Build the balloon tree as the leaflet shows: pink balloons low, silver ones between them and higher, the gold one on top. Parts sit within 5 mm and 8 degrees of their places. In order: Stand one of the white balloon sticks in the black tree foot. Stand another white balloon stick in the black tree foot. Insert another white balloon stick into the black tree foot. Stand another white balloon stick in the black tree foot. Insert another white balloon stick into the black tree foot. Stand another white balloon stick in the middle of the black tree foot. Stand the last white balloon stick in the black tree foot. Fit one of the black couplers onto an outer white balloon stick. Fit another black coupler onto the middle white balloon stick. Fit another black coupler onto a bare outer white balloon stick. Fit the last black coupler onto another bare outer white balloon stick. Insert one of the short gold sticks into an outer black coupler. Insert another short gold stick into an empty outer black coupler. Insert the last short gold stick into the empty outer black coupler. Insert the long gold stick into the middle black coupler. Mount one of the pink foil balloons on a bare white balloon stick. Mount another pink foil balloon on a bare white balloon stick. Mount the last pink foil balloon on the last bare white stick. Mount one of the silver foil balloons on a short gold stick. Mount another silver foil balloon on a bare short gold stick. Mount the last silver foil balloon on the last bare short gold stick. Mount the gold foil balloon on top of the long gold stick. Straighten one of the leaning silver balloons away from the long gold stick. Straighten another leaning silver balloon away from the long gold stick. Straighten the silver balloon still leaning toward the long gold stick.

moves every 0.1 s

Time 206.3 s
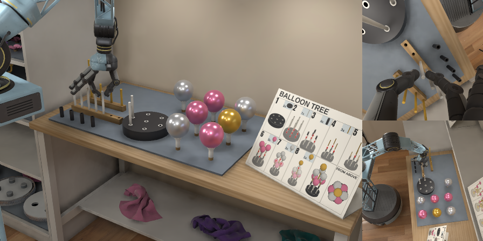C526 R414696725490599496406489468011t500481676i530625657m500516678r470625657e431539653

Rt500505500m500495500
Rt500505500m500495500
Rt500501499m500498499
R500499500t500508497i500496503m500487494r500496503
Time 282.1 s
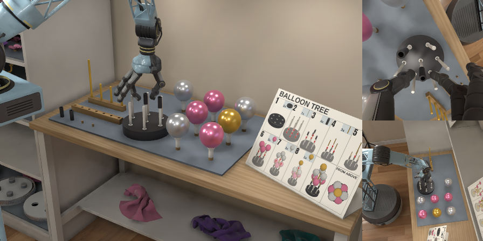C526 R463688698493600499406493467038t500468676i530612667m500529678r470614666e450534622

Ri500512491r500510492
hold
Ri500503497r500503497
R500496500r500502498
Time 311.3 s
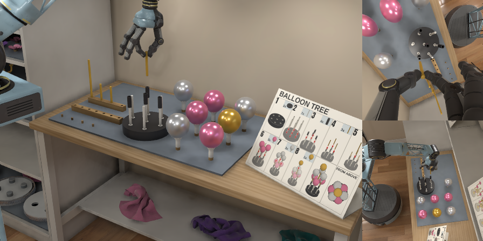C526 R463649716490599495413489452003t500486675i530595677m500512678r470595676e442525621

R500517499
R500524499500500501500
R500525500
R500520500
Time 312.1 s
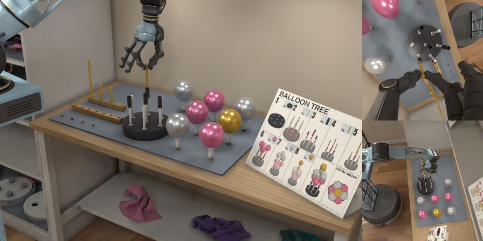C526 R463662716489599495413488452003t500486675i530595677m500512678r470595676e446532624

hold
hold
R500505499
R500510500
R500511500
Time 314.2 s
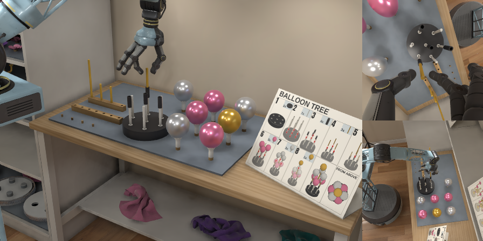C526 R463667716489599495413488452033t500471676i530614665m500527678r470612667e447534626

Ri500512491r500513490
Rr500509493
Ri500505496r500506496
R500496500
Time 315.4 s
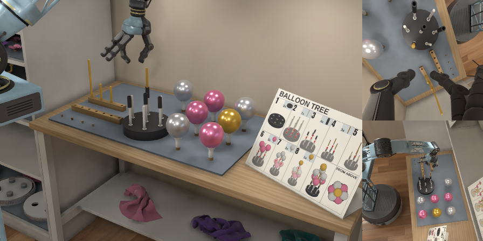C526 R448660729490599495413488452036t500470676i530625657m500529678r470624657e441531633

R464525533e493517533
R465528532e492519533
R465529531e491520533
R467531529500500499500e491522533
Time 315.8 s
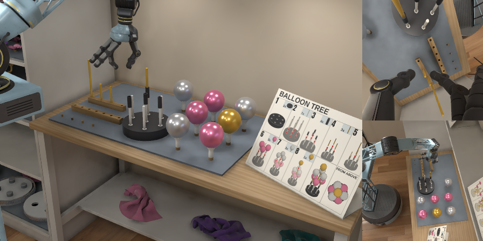C526 R433672742490599495413488452036t500470676i530625657m500529678r470624657e437539646

R469532529e490523533
R470532526
R474531523
R480528518
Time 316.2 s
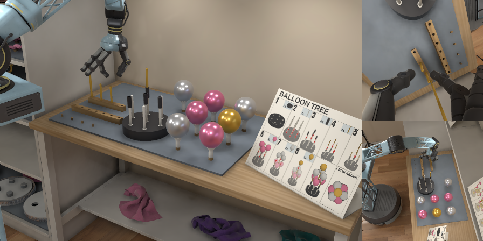C526 R422683751490599494413489452036t500470676i530625657m500529678r470624657e433549660

R486524513
R492519507
R497514502
R500508500
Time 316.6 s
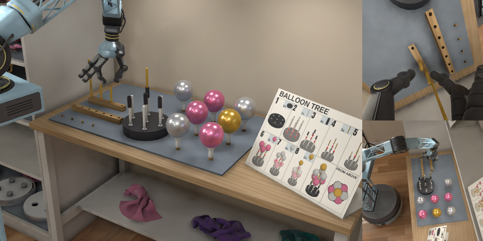C526 R418693755490599494413489452036t500470676i530625657m500529678r470624657e431555665

R500503500
R500500500
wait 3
R500507500t500503500m500497500
R500514500t500505500m500495500
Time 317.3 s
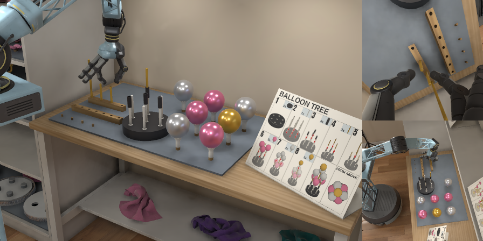C526 R418694755491599495413489452035t500470676i530625657m500528678r470624657e431556665

R500519500
R500518500t500505500m500495500
R500514500t500505500m500495500
R500509499m500495500
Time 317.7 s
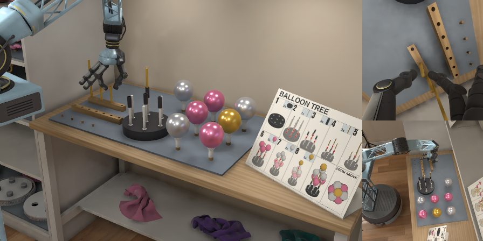C526 R418700755490599495413489452025t500475676i530625657m500523678r470624657e432560668

R500504499t500504500m500495500
Rt500504500m500495500
Rt500504500m500495500
Rt500504500m500495500
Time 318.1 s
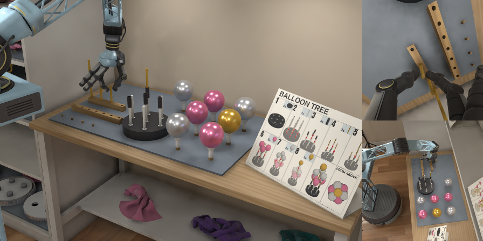C526 R418702755491599495413489452014t500479676i530625657m500517678r470624657e432561668

Rt500504500m500495500
Rt500504500m500495500
Rt500504500m500495500
Rt500506497i500498501m500489495r500498502
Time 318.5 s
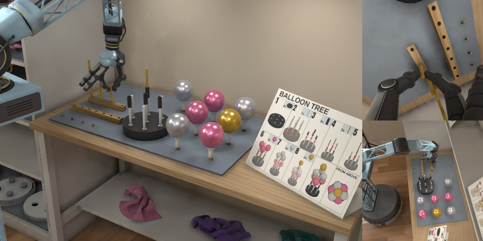C526 R418702755491599495413489452007t500483676i530625657m500513679r470624657e432561668

R500499500t500514493i500495504m500477488r500494505
R500492500t500520490i500493506m500468482r500493506
R500483500i500492506m500470483r500492506
R500474499t500520491i500492506m500470483r500492506
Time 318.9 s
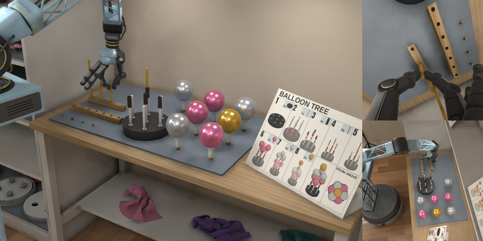C526 R418699755491599495413489452003t500484675i530618662m500511677r470618663e431559667

R500468499i500492506r500492506
R502459499i500492505r500492505
R503452496i500492505r500492505
R507448491i500492505r500492505
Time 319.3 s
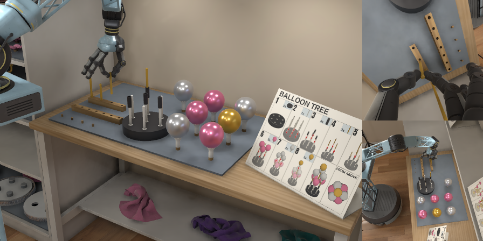C526 R419685754491599495413489452003t500485675i530609668m500511677r470609669e430549661

R512447487i500492505r500492505
R516448482i500492505r500492504
R520451477i500493504r500495502
R523455473
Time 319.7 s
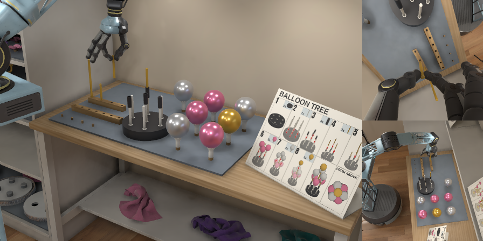C526 R425661747491599495413490452003t500485675i530599675m500511677r470599675e431535650

R527459470r500496502
R530464466
R532468464
R533473461
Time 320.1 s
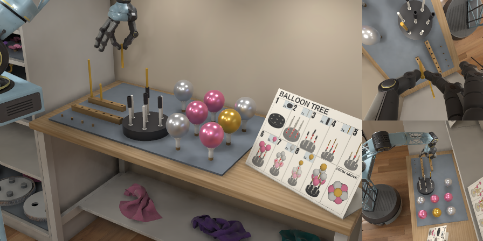C526 R436647736491599495413490452003t500485675i530597676m500511677r470596676e432524634

R534477460
R535482459
R537485459
R537490457
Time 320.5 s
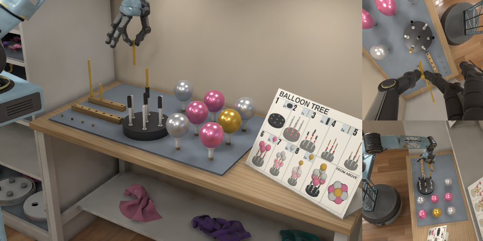C526 R452638717491599495413489452003t500485675i530597676m500511677r470595677e434517620

R537494457e508494467
R538499457
R537504457
R534512461
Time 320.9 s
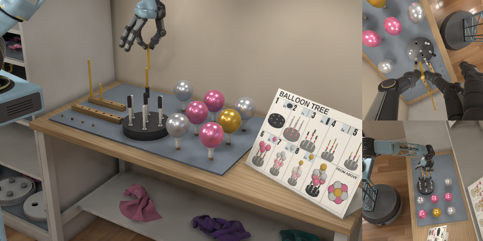C526 R468637700490599495413489452003t500485675i530597676m500511677r470595677e438515607

R528518467
R520523478
R511524487
R504520494
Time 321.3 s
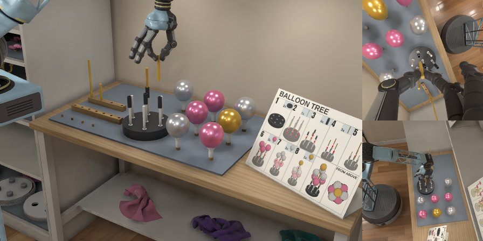C526 R477645690490599495413489452003t500485675i530597676m500511677r470595677e442518602

R501513498
R500506500
hold
hold
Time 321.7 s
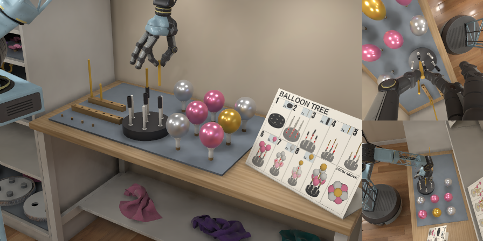C526 R477649689490599495413489452003t500485675i530597676m500511677r470595677e444520603

hold
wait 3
R500508500
R500517501
R499524501
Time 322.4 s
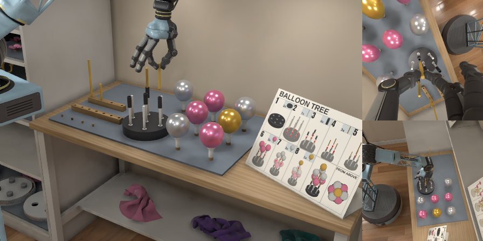C526 R477654690490599495413489452003t500485675i530597676m500511677r470595677e445521604

R499524500500500499500
R499519499
R500514500
R500510500
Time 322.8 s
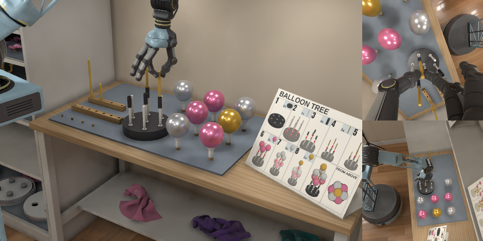C526 R477661689491599495413490452003t500485675i530597676m500511677r470595677e447524606

R500507500
R500503500
R500501500
hold
hold
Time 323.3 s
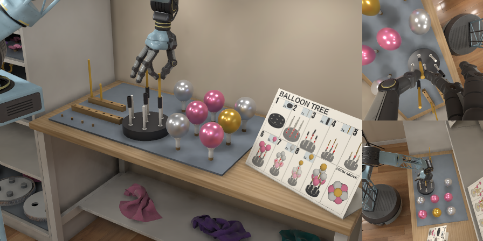C526 R477663689491599495413490452003t500485675i530597676m500511677r470595677e448525606

hold
R500505500
R500510500
R500511500
R500508500
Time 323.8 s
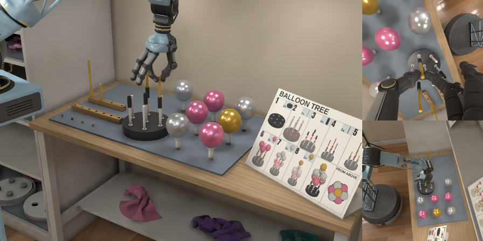C526 R477666689491599495413490452003t500485675i530597676m500511677r470595677e449527607

R500504500
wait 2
Rt500515493m500476488
Rt500505498m500492497
Rt500499500m500500501
Rm500501500
Rt500499500
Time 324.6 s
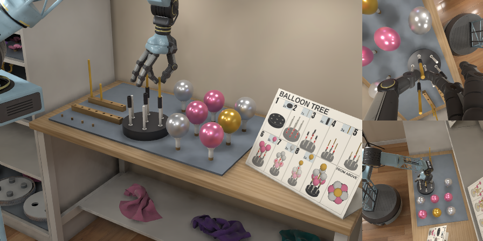C526 R477667689491599495413490452007t500483675i530597676m500514678r470595677e449527608

Rt500499500m500500499
Rt500497500m500502499
Rt500492500i500509495m500508499r500510495
Rt500487500i500516491m500514500r500517491
Rt500487501i500516490m500513501r500522486
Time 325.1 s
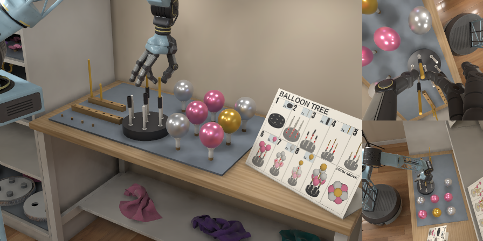C526 R477667689491599495413490452015t500479675i530601674m500518677r470599675e449527608

Rt500492501i500514490r500519487
hold
Ri500508494r500508493
Rr500504496
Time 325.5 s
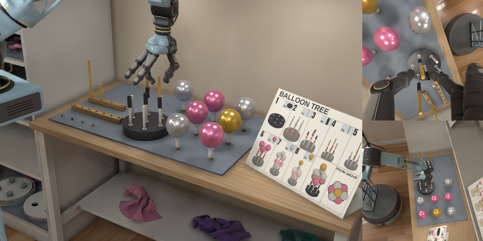C526 R477667689491599495413490452035t500469676i530613667m500528678r470621660e449527608

R500499500r500503497
R500492500i500505496
R499484501i500505495
R495475505501500500500i500505495r500505496
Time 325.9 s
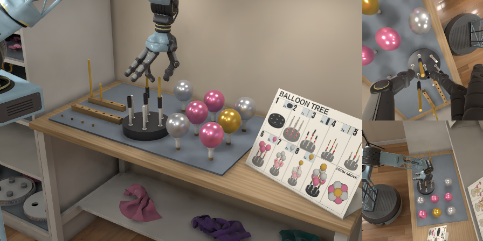C526 R477664690491599495413490452035t500469676i530621661m500528678r470621660e448526607

R489472511501500501500i500505496
R479475522501500501500i500503497
R470482532502500501500i500505496r500501499
R465490538i500502498
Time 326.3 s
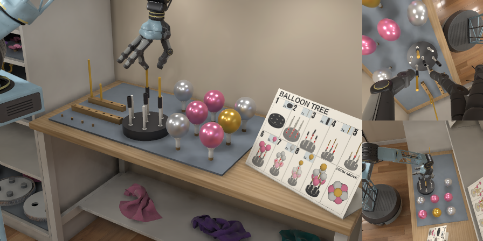C526 R469654698490599497413490452035t500469676i530623658m500528678r470625657e443521609

R463495539502500501500
R463500539502500502500
R463503538
R464506539502500501500
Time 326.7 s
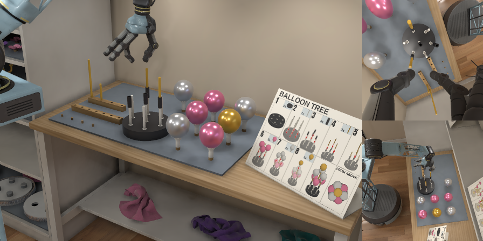C526 R454653713489599499413489452035t500469676i530624657m500528678r470625657e440522619

R463508539502500501500
R464510538502500501500
R465512538502500501500
R465514537502500501500
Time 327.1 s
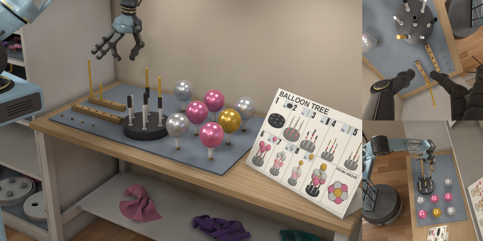C526 R438657729487599501413489452035t500469676i530624657m500528678r470625657e437526631

R465516537502500501500
R465518536502500501500
R466520536502500501500
R467523535503500501500
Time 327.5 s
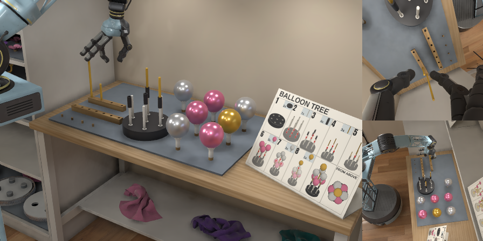C526 R423664744486599503413489451035t500469676i530624657m500528678r470625657e434534645

R468526534
R470530531502500501500
R473533529502500501500
R479535522
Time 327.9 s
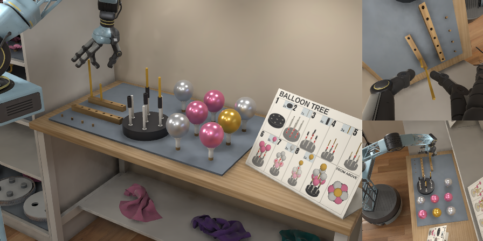C526 R411677757484599505413489451036t500469676i530624657m500528678r470625657e430544658

R484534516502500500500
R490531510
R496526504502500500500
R499518501
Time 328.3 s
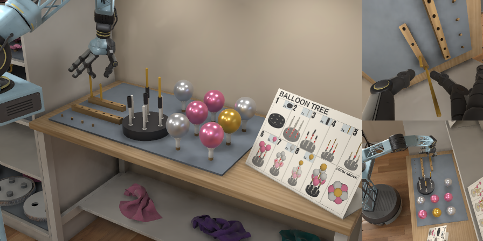C526 R406689762484599506413489451036t500469676i530624657m500528678r470625657e429552665

R500511500
R499506500
hold
hold
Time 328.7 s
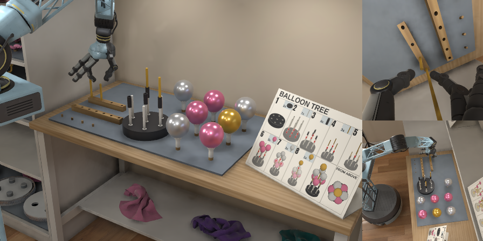C526 R405693762484598507413490451036t500469676i530624657m500528678r470625657e429554666

hold
hold
R501507500t500502500m500498500
R501514500t500505500m500495500
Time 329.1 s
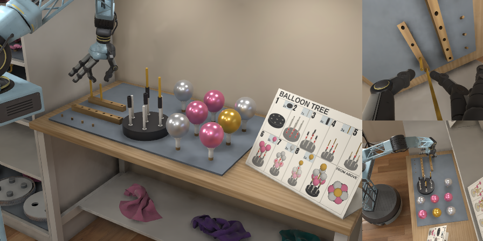C526 R406695762484598507413490451034t500470676i530624657m500528678r470625657e429555667

R500518500
R500517500t500505500m500495500
R500514499t500505500m500495500
R500509500t500505500m500495500
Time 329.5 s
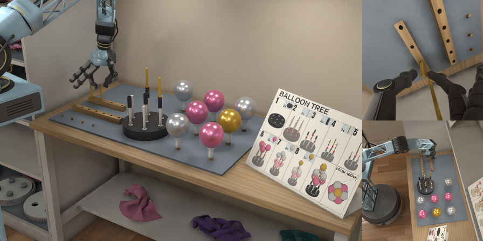C526 R406701762484598507413490451024t500475676i530624657m500522678r470625657e430559669

Rt500505500m500495500
Rt500505500m500495500
Rt500505500m500495500
Rt500505500m500495500
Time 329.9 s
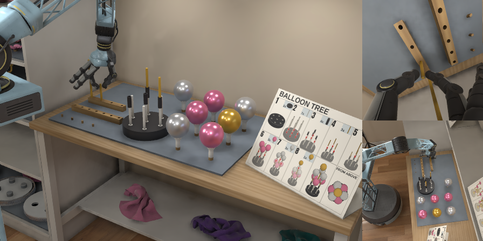C526 R406702762484598507413490451011t500481676i530624657m500516678r470625657e430560669

Rt500505500m500495500
Rt500505500m500495500
Rt500501499m500498499
Rt500508496i500497503m500487494r500497503
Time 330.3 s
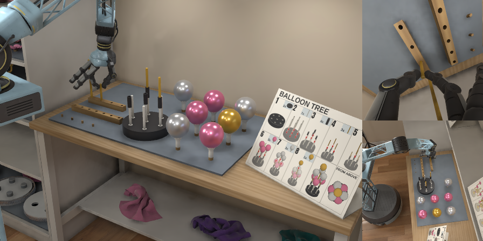C526 R406702762484598507413490451007t500484676i530624657m500514679r470625657e430560669

R500499500t500515492i500493506m500475487r500493506
R500493500t500521490m500468483r500493506
R500484500i500492506m500469483r500492506
R500476499i500492506r500492506
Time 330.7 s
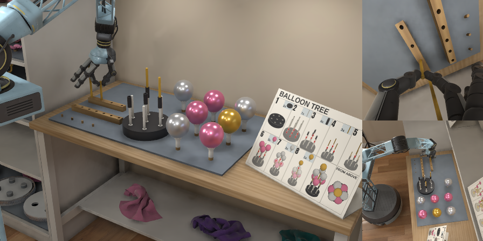C526 R406698762484598507413490451003t500485675i530616664m500512677r470616664e429558668

R501472498i500492506r500492506
R505472491i500492505r500492505
R511472482i500492505r500492505
R516470471i500492505r500492505
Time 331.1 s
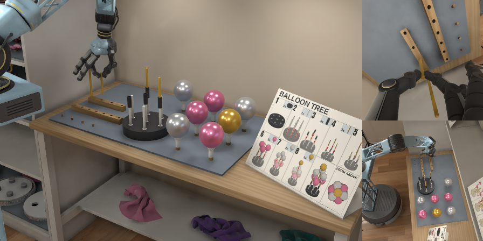C526 R408688759484599507413490451003t500485675i530608670m500512677r470608670e430549662

R519469464i500492505r500492505
R522470460
R523472459
R523473458
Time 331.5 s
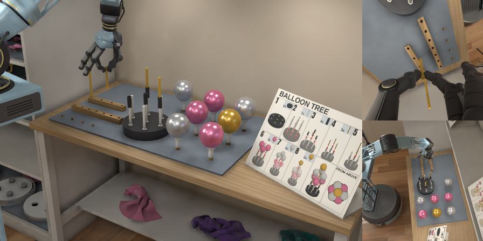C526 R418674741485598508413490451003t500485675i530600674m500512677r470600674e435536647

R523474457
R524474457
R524475457
R524475457
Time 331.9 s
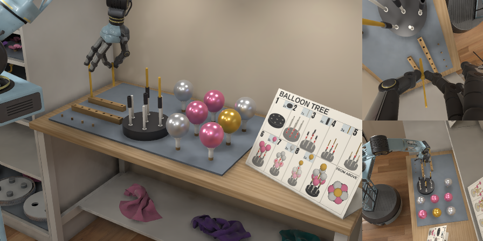C526 R428663723484598508413490451003t500485675i530600675m500512677r470600675e437525629

R523476457
R524476457
R524477457
R523478459
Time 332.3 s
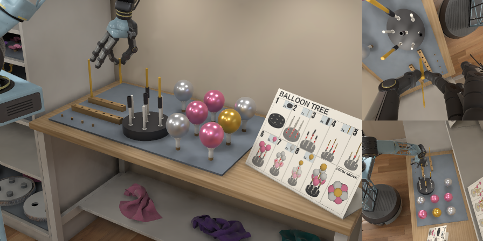C526 R438653706484598508413490451003t500485675i530600675m500512677r470600675e437516611

R522481461
R519484466
R516489471
R512493479
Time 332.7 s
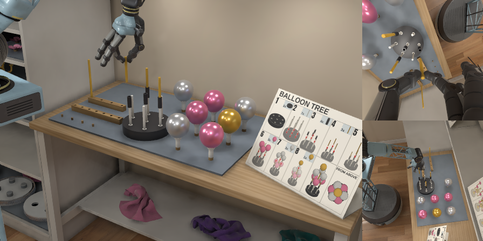C526 R446647693484598508413490451003t500485675i530600675m500512677r470600675e435511597

R509498485
R504503492
R501507497
R500506500
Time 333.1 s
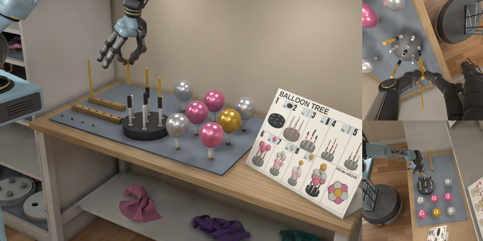C526 R448649690484598507413490451003t500485675i530600675m500512677r470600675e435511595

hold
hold
hold
hold
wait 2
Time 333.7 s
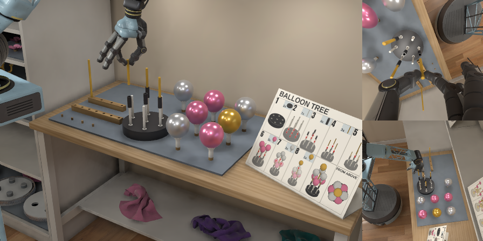C526 R448649690484598507413490451003t500485675i530600675m500512677r470600675e436511595

R500508500
R499517500
R499524500
R499524501
